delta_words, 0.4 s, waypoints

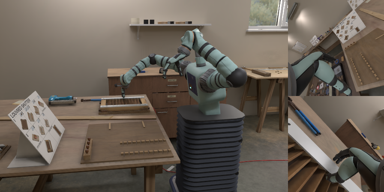R -174 579 1977, -1 100 0, -13 0 99, 42, tips 13 12 104, 20 67 106, 5 66 105. L 143 241 1204, 0 100 0, 89 -1 45, 81, tips 13 10 103, 18 -89 104, 3 -90 105. Base. Camera 1441, 0 28 96, 100 0 0

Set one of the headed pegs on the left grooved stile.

R up 69 open 1t500500500i500501500m500500500 L down 1 B500500500
